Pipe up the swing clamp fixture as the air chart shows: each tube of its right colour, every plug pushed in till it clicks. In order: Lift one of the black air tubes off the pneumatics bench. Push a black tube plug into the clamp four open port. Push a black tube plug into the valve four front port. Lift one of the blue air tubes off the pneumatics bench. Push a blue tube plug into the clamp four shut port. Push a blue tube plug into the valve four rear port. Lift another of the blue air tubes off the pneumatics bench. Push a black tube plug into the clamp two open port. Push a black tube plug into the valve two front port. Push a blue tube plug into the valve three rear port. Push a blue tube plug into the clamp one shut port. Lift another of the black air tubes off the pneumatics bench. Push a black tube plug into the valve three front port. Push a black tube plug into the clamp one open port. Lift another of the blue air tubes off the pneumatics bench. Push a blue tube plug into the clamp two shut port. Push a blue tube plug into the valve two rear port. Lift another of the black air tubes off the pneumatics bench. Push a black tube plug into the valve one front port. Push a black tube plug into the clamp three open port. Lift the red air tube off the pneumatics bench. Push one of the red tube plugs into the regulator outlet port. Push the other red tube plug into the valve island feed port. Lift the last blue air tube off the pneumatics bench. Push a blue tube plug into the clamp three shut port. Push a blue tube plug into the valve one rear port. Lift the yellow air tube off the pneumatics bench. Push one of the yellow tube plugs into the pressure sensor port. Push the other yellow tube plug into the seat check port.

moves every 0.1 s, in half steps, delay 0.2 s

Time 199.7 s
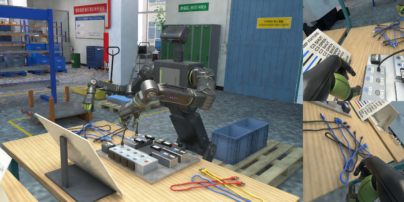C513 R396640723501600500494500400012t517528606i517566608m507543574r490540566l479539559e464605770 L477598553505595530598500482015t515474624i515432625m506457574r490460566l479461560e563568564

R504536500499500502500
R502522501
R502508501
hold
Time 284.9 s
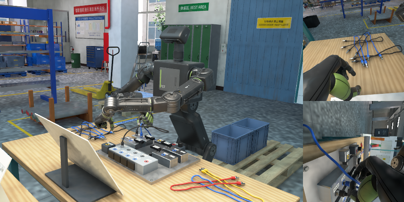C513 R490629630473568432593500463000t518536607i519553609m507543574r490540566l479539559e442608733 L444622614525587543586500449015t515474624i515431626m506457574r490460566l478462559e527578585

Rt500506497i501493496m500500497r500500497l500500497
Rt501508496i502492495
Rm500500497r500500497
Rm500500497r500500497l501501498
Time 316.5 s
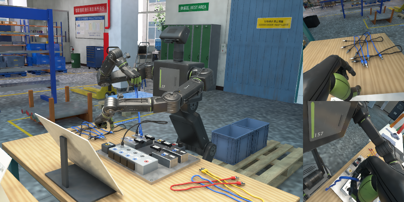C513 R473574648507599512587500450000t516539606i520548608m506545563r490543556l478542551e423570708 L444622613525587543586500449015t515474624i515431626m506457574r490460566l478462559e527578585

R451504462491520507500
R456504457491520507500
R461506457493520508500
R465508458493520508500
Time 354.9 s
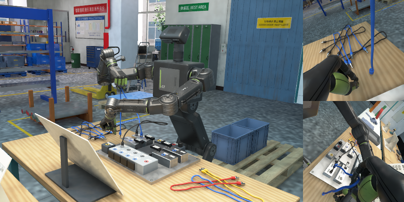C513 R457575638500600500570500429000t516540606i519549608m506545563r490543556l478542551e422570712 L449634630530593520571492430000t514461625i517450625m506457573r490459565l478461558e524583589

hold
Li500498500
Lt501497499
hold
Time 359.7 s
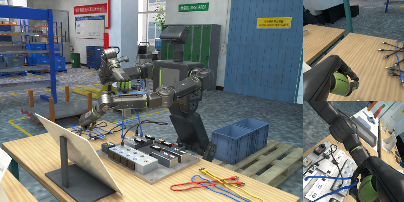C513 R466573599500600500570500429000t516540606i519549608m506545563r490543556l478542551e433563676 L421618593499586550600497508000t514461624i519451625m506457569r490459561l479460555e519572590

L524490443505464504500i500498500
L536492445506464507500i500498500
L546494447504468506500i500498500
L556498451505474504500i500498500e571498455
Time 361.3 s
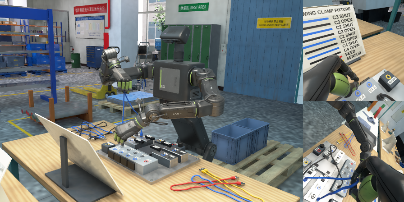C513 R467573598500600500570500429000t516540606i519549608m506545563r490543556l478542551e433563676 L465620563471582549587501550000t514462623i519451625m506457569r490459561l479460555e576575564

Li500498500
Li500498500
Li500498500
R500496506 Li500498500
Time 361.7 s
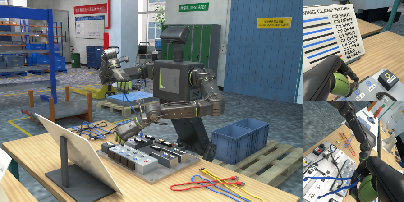C513 R466573598500600500570500429000t516540606i519549608m506545563r490543556l478542551e433563676 L465620563471582549587500550000t514462623i519451625m506457569r490459561l479460555e576575564

L499496504i500498500
Li500498500
Li500498500
Lt500496499
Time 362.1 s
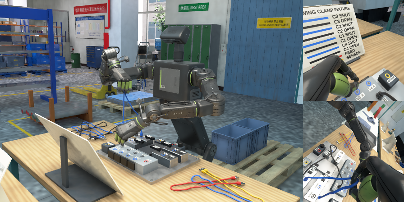C513 R466573598500600500570500429000t516540606i519549608m506545563r490543556l478542551e433563676 L465620563471582549587500550000t514462623i519451625m506457569r490459561l479460555e576575564

R498500506 L498498506500502500500i500498500
R487502512 L483494517500512500500t500501500i499494501m500500501r500501501l500500501
R473504520 L466490527498522499500t500510500i498485502m500500504r499500502l501501502
R463504524 L453488539496528499500t500516500i498477502m500500505r499500503l500501504
R461506528 L448488544496532499500i498480500m500500504r500500502l500501503
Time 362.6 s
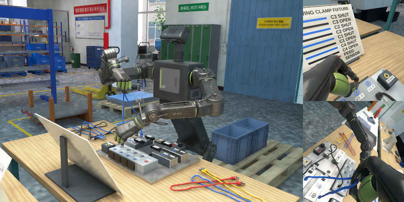C513 R464574600500600500570500429000t516540606i519549608m506545563r490543556l478542551e432564679 L462619565476582552591500542000t514464623i518448626m506457570r490459562l479460556e571576565

R463506529 L451492550496534499500t501507500i499490498r500500502
R465508529 L456494554496532499500t501501501i499498499r500500502
R469508531e486504531 L460500558494532498500
R470508533 L466504560496534500500t500498501i499501500r500501501
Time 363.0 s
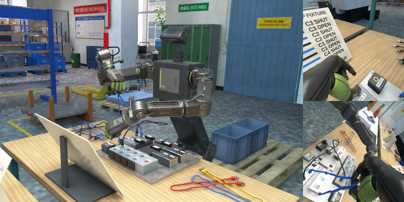C513 R456575605500600500570500429000t516540606i519549608m506545563r490543556l478542551e429566685 L453618574488583554598500521019t514477623i516429626m506457574r490459565l478461559e555577568

R470510533 L472508562496534500500i499501499
R472512534 L478514562496532499500
R475510536 L484518563496532500500t500499500
R477508536 L489520562496532500500
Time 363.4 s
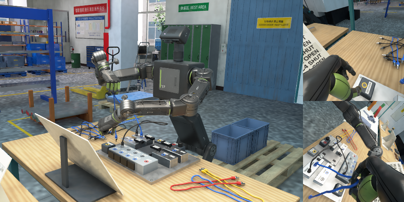C513 R448579613500600500570500429000t516540606i519549608m506545563r490543556l478542551e426568692 L445620589504585552600500493017t514475625i515431625m506457574r490460566l478461559e542578574

R481506531 L492516553497528501500
R486504525 L494512543498522499500e465496523
R495500513 L500506523498512499500e475498514
R500498504 L502500507e489500506
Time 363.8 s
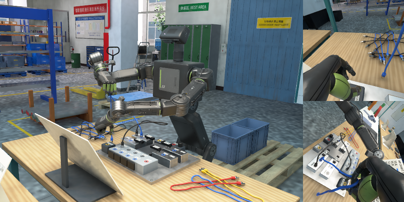C513 R444580619500600500570500429000t516540606i519549608m506545563r490543556l478542551e424569699 L443624599513586549597500474016t515475625i515431625m506457574r490460566l478461559e534580579

Le495498502
hold
hold
hold
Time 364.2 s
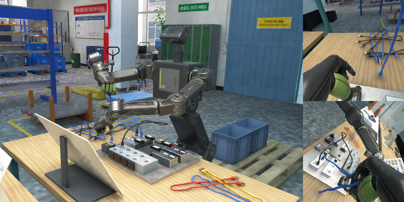C513 R443580620500600500570500429000t516540606i519549608m506545563r490543556l478542551e424570699 L443625601515587548596500471016t515475625i515431625m506457574r490460566l478461559e533579580

hold
R503498499 L504498500
hold
hold
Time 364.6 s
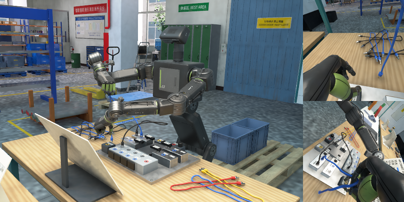C513 R443581620500600500570500429000t516540606i519549608m506545563r490543556l478542551e424570699 L443625601515587548596500471016t515475625i515431625m506457574r490460566l478461559e533579580

L504498501
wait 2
L500512522498510499500
L496528543496520499500
R502498501 L494538560495526496500
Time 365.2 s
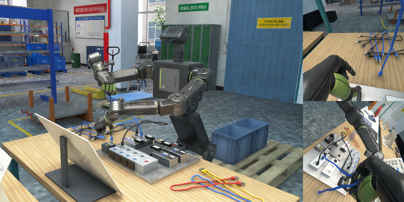C513 R443581619500600500570500429000t516540606i519549608m506545563r490543556l478542551e424570699 L443626602516587547595499468016t515475625i515431625m506457574r490460566l478461559e532580581

L496542567493528495500
L496546571493530497500
L499544570493530497500e450504556
L510538562494524498500e467500536
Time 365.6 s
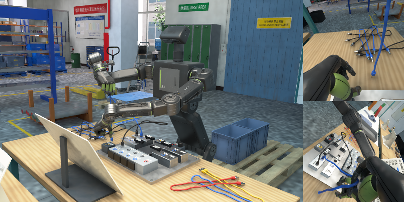C513 R443581620500600500570500429000t516540606i519549608m506545563r490543556l478542551e424570699 L442636616528588538586495449016t515475625i515431625m506457574r490460566l478461559e523583590

L519528550496518499500
L524518537498510499500
L524510526
R504498500 L516504513
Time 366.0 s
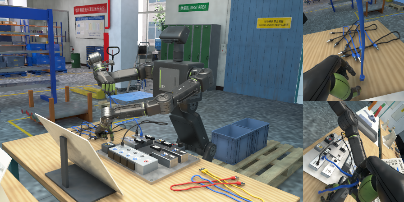C513 R443581620500600500570500429000t516540606i519549608m506545563r490543556l478542551e424569699 L444642626534589532578492438016t515475625i515431625m506457574r490460566l478461559e520584595

hold
hold
hold
hold
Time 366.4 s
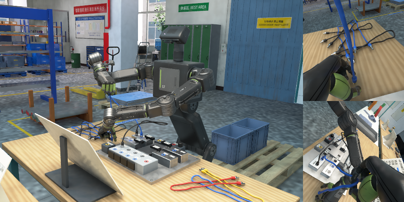C513 R443581619500600500570500429000t516540606i519549608m506545563r490543556l478542551e424570699 L447644628534589531578492438016t515475625i515431625m506457574r490460566l478461559e521585593

L504496501
L504494501
L503492499
L503492499
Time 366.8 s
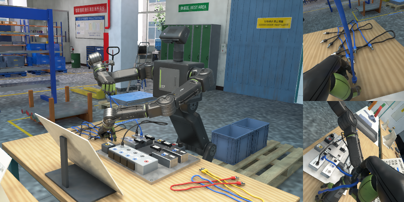C513 R443581620500600500570500429000t516540606i519549608m506545563r490543556l478542551e424570699 L447643629534589531578492438016t515475625i515431625m506457574r490460566l478461559e521585593

hold
hold
Lt501494500i500503500
hold
Lt500495500i500503500
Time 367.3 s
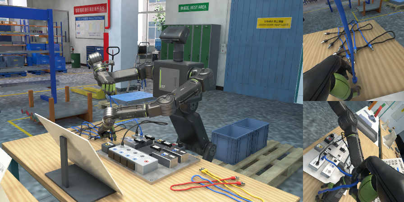C513 R443581620500600500570500429000t516540606i519549608m506545563r490543556l478542551e424570699 L447643628534589531578492438013t515472625i515432625m506457574r490460566l478461559e521585593

Lt500495500i500503500
Lt500495500i500503500
Lt500495500i500503500
Lt500495500i500504500
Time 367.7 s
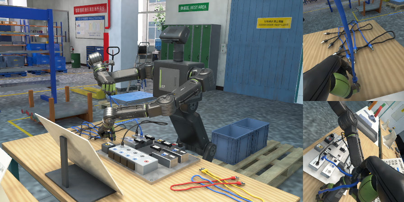C513 R443581620500600500570500429000t516540606i519549608m506545563r490543556l478542551e424570699 L447643628534589531578492438006t515466625i515435625m506457574r490460566l478461559e521585593

Lt500495500i500504500
Lt500496498i500503499
Lt501487495i502513496m500500498r500500498l501500499
Lt502478490i504522491m500500497r500500497l501500497
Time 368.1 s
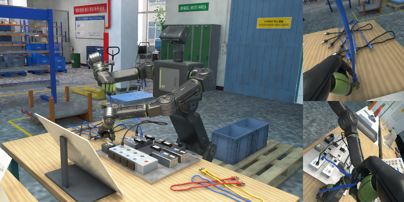C513 R443581620500600500570500429000t516540606i519549608m506545563r490543556l478542551e424570699 L447643629534589531578492438002t515463625i515437626m506457574r490460566l478461559e521585593

Lt502476490i504524490m500500497r500500497
Li504524490m500500497r500500497l501499497
Lt503478490m500500497r500500497
Lt504481492i504520492m500500497r500500497l500499498
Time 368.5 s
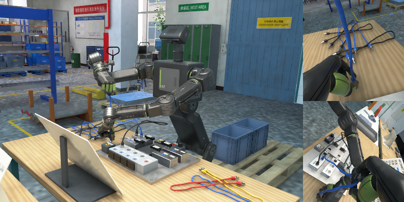C513 R443581620500600500570500429000t516540606i519549608m506545563r490543556l478542551e424570699 L447643628534589531578492438000t514461623i515439625m507457571r490460563l479461556e521585593

Lt503489496i502513496m500500497r500500497l500500498
Lt501496499i499504499m500500497r500499497l500500498
Lt501493497i500507497m500500497r500499497l500499498
Lt500503503i499499502m500500508r500500507l500501506
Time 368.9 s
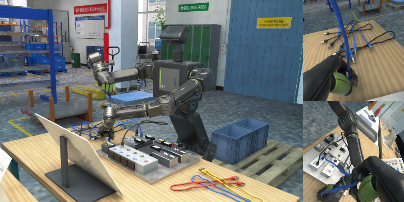C513 R443581620500600500570500429000t516540606i519549608m506545563r490543556l478542551e424570699 L447643629534589531578492438000t515456622i517445624m507456567r490460559l479460553e521585593

Lt500502502l500501507
Lt501501502i500500502
Lt500496500i500504500
Li500506499
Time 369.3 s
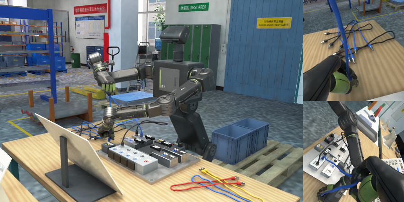C513 R443581620500600500570500429000t516540606i519549608m506545563r490543556l478542551e424570699 L447643628534589531578492438000t515458624i516444626m507457574r490460566l478461559e521585593

Lt500496500i501506499
Lt501496500i501506499
Li501507498
Lt501493498i501505498
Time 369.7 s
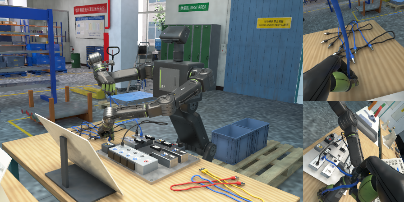C513 R443581620500600500570500429000t516540606i519549608m506545563r490543556l478542551e424570699 L447643628534589531578492438000t514457626i516446626m507457574r490460566l478461559e521585593

Lt501483494i502513495m500500498r500500499l501500499
Lt503473489i504522490m500500497r500500497l501500497
Lt504468486i505527486m500500497
Lm500500497r500500497l501500497
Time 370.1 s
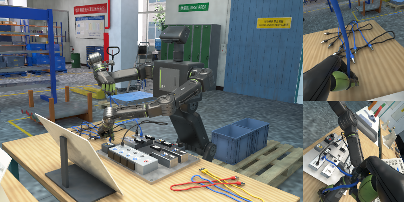C513 R443581620500600500570500429000t516540606i519549608m506545563r490543556l478542551e424570699 L447643628534589531578492438000t514458626i517449625m507456573r490460565l479461558e521585593

Li505527486m500500497r500500497l500500498
Lm500500497r500500497l500500498
Lm500500497r500500497l500500498
Lm500500497r500500497l500499498
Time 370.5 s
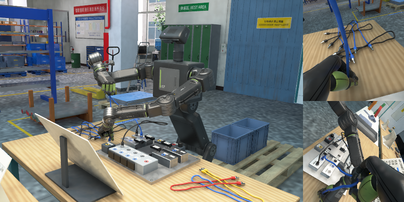C513 R443581620500600500570500429000t516540606i519549608m506545563r490543556l478542551e424570699 L447643628534589531578492438000t512456625i517449625m507456569r490460561l479461555e521585593

Lm500500497l500499498
Lm500500497r500499498l500499498
Lm500500497
Lm500500497l500499499
Lm500499498r499499499l500499499
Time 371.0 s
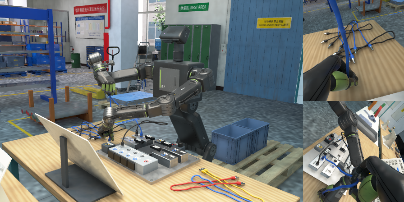C513 R443581620500600500570500429000t516540606i519549608m506545563r490543556l478542551e424570699 L447643628534589531578492438000t512456625i517449625m506455564r491459557l478459552e521585593

hold
Lm500500499r499499499
Lr500498499
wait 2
Lt506472488i505525487
Lt505487495i502512495m500500502r500501503l501501503
Lt503508499i499492500m500501507r500503505
Lt503517500i498482501r500501506l501502507
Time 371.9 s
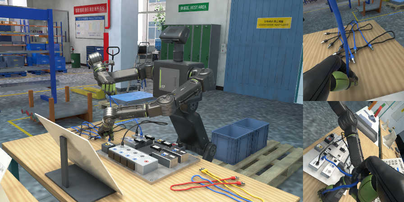C513 R443581620500600500570500429000t516540606i519549608m506545563r490543556l478542551e424570699 L447643628534589531578492438000t512456625i517448626m506455564r490457556l478459551e521585593

Lt502516500i498485500m500500506r500501504l500501504
Lm500500502
Lm500500502r500500502l500500502
Lm500500502r500500502
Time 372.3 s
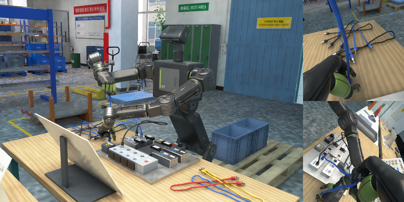C513 R443581620500600500570500429000t516540606i519549608m506545563r490543556l478542551e424570699 L447643628534589531578492438013t515472625i515433626m507456571r490459563l479460557e521585593

Lr500500502
Lr500500502l500500501
Lm500501501
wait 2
L500496496
L495496490
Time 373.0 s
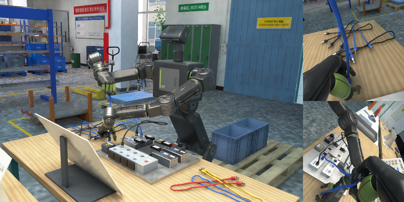C513 R443581620500600500570500429000t516540606i519549608m506545563r490543556l478542551e424570699 L447643628534589531578492438014t515474625i515432626m507457574r490459566l478461559e521585593

L492494486
L492494486
hold
hold
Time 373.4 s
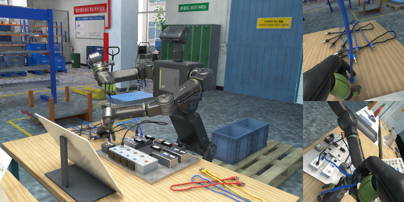C513 R443581620500600500570500429000t516540606i519549608m506545563r490543556l478542551e424570699 L445642626534589531578492438014t515474625i515432626m507457574r490459566l478461559e519584595

L504498500
hold
L503498499499500502500
L502502501491500507500
L502504501486498514500
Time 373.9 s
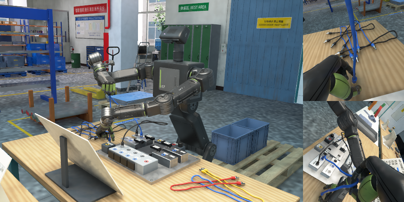C513 R443581620500600500570500429000t516540606i519549608m506545563r490543556l478542551e424570699 L444642626534589531578492438014t515474625i515432626m507457574r490459566l478461559e519584595

L502500501489498511500
hold
hold
hold
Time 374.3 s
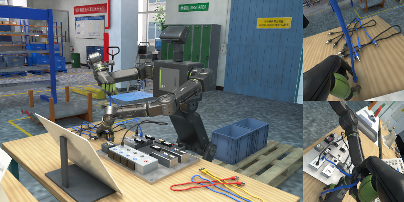C513 R443581619500600500570500429000t516540606i519549608m506545563r490543556l478542551e424570699 L444643625528593525579493439014t515474625i515432626m507457574r490459566l478461559e522584592

hold
L504498501t500493500i500506500
hold
Li501506500
Lt500494500i501507500
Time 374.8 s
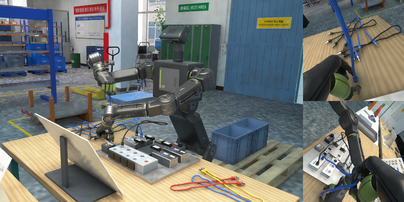C513 R443581620500600500570500429000t516540606i519549608m506545563r490543556l478542551e424570699 L444643625528593525579493439010t515470625i515435626m507457574r490459566l478461559e522584592

Lt500495500i501506500
Lt500498499i500503499
Lt500491496i501509496m500500499r500500499l501500499
Lt501483493i502516493m500500497r500500497l501500497
